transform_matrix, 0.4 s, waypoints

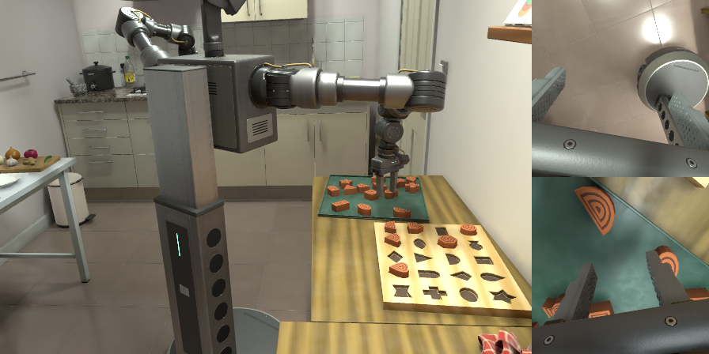R 367 -443 868, 0 -1 -100, -97 26 0, 53. L 371 517 1096, 0 0 -100, 0 -100 0, 110. Base. Camera -939 -1059 1433, 71 62 -34, 65 -76 -5
right matrix: -0.257 -0.966 -0.001 0.367 -0.966 0.257 -0.006 -0.443 0.006 -0.001 -1.000 0.868; gripper: 0.053
left matrix: 1.000 0.000 -0.001 0.371 0.000 -1.000 0.001 0.517 -0.001 -0.001 -1.000 1.096; gripper: 0.110
base: 0.000 0.000 0.000

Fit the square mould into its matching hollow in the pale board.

right matrix: -0.269 -0.963 0.000 0.453 -0.963 0.269 0.001 -0.348 -0.001 0.000 -1.000 0.852
left matrix: 1.000 0.000 0.000 0.371 0.000 -1.000 0.000 0.517 0.000 0.000 -1.000 1.096
